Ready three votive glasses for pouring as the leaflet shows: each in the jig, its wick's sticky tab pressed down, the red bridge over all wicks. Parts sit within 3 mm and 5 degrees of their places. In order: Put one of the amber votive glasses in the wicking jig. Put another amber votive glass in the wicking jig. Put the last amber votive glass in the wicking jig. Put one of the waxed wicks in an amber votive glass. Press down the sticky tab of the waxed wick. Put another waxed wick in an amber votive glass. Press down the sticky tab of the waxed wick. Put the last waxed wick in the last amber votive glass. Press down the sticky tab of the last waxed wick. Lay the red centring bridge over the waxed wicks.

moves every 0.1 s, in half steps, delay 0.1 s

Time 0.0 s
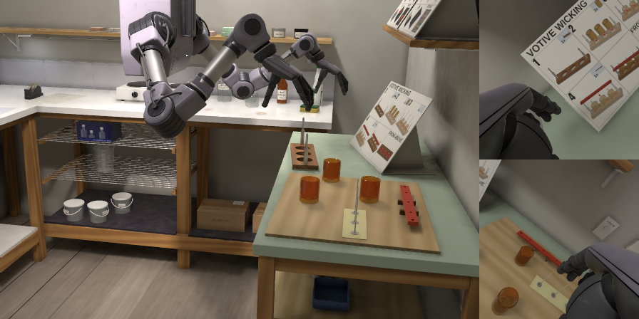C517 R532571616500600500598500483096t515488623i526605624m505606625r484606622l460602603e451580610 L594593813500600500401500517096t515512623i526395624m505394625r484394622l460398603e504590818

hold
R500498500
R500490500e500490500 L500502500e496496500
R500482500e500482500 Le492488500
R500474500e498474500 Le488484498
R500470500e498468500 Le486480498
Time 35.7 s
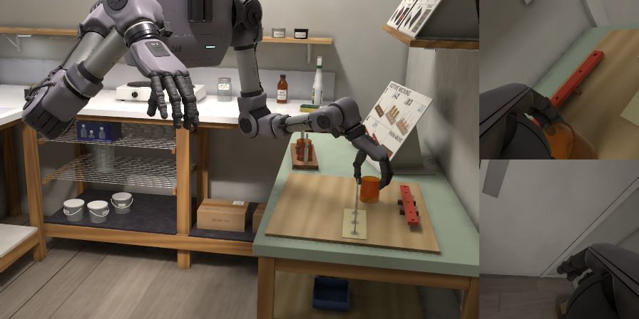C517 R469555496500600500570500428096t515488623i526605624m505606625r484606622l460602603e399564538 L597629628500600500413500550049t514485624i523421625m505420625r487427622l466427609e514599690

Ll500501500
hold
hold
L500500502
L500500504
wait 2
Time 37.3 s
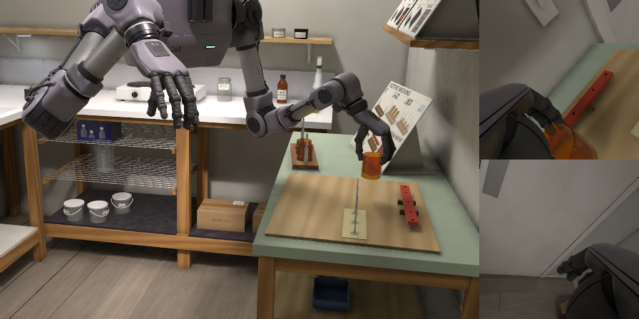C517 R469555496500600500570500428096t515488623i526605624m505606625r484606622l460602603e399564538 L597608628500600500413500550049t514485624i523422626m505421626r487429622l467428609e522598688

L500444500
L500462500
L500480500
hold
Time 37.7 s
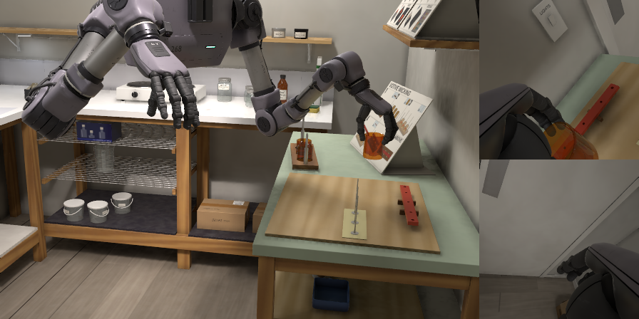C517 R469555496500600500570500428096t515488623i526605624m505606625r484606622l460602603e399564538 L597595628500600500413500550049t515485624i523422625m505421626r487429622l467428609e529596685

hold
hold
B497502504
B490507514
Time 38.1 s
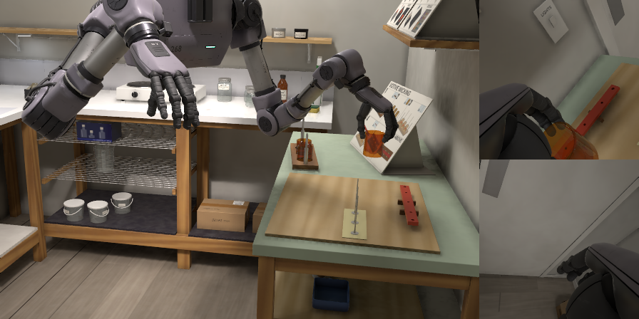C517 R469555496500600500570500429096t515488623i526605624m505606625r484606622l460602603e399564538 L597594628500600500413500550049t515485624i523422625m505421626r487429622l467428609e529595684

B481513528
B472520541
B463525553
B456529563
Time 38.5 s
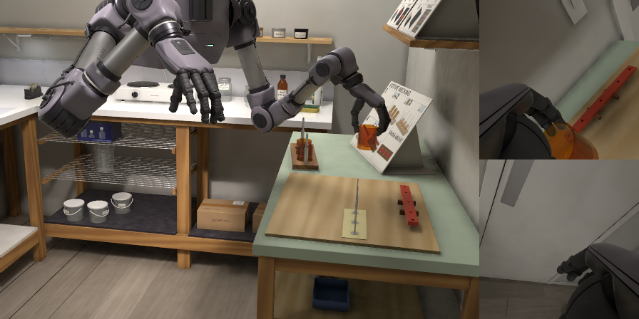C517 R481555509500600500576500435096t515488623i526605624m505606625r484606622l460602603e406564543 L597594653500600500409500541049t516485624i523422625m505421626r487429622l467428609e525595699

B451531569
Lt501483498 B449532572
B450532571
B452531569
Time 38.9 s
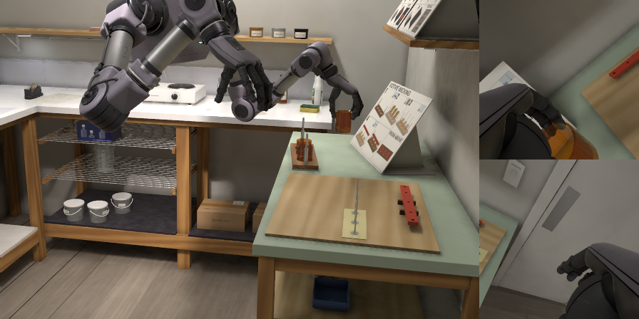C517 R504555543500600500588500453096t515488623i526605624m505606625r484606622l460602603e423564559 L586594708500600500402500521049t515485624i523422625m505421626r487429622l467428609e508595736

B457528562
B462524555
B471519543
B480514530
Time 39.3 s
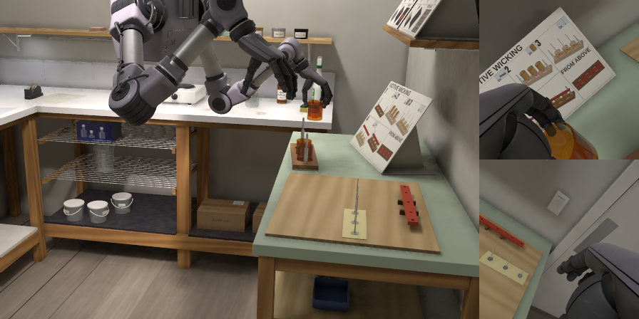C517 R518555575499600500595500470096t515488623i526605624m505606625r484606622l460602603e436564577 L569594752500600500400500503049t515486624i523422625m505421626r487429622l467428609e485595767

B490507515
hold
hold
hold
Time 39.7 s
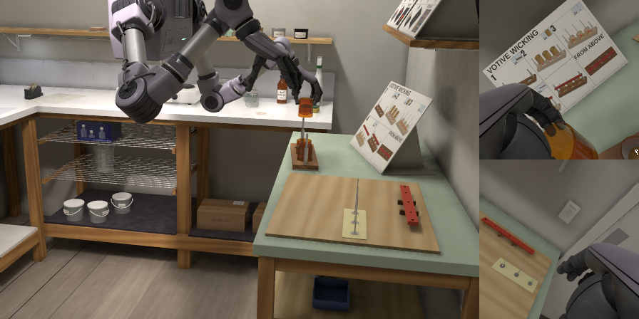C517 R520555582500600500596500474096t515488623i526605624m505606625r484606622l460602603e439564583 L564594761500600500400500499049t515486624i523422625m505421626r487429622l467428609e477595775

hold
hold
L500502500
L498512502
L494524506500498500500
